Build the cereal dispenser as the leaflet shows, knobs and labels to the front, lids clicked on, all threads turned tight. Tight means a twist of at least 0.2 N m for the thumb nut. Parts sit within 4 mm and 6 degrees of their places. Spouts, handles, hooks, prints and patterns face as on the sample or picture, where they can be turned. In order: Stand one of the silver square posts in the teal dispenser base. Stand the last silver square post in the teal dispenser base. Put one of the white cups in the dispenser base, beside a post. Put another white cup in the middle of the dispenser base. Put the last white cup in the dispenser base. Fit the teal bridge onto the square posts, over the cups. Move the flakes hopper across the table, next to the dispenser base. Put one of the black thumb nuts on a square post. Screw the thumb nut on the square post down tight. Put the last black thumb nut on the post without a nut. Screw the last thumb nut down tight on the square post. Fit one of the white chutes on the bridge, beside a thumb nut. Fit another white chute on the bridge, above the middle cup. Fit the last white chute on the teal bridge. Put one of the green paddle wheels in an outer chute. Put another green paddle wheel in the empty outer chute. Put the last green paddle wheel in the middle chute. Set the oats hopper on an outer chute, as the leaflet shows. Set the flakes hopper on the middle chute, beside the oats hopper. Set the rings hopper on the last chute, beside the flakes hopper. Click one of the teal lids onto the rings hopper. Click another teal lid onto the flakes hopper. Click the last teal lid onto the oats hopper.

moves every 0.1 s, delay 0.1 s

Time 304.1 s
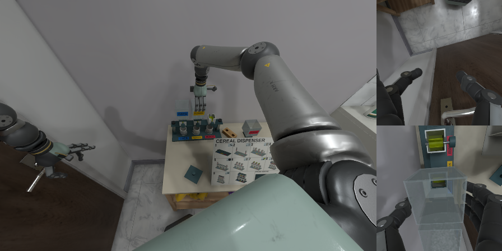C548 R518626412498600501507501400086t500445645i523549646m500549646r477549647e553536346 L373632314500600500468500405060t500540645i523397629m500462647r477398629e364536244 E475548

Rt500499500i500501500m500501500r500501500
Rt500497500i500503500m500503500r500503500
Rt500494500i500507500m500507500r500507500
Ri500508500m500508500r500508500
Rt500498500
hold
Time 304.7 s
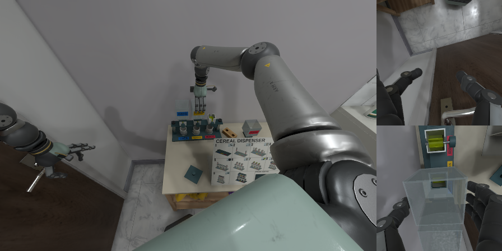C548 R518627412498600501507501400097t500440645i523555647m500555647r477555647e553536346 L373632314500600500468500405060t500540645i523397629m500462647r477398629e364536244 E475548

Rt500501500i500501500m500501500r500501500
Rt500501500
hold
R501498498
R501492498
R503485498
R513481499500499500500
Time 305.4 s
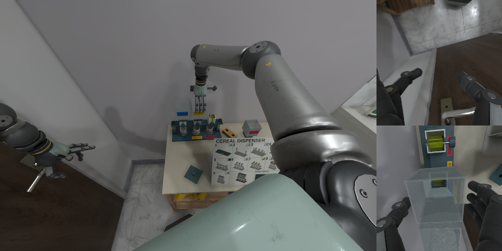C548 R518624412498600501507501400098t500441645i523557647m500557647r477557647e553535346 L373632314500600500468500405060t500540645i523397629m500462647r477398629e364536244 E475548

R526481499499497500500
R540490498499496500500
R547503496500496500500
R544521492500496499500
R535535489500495499500
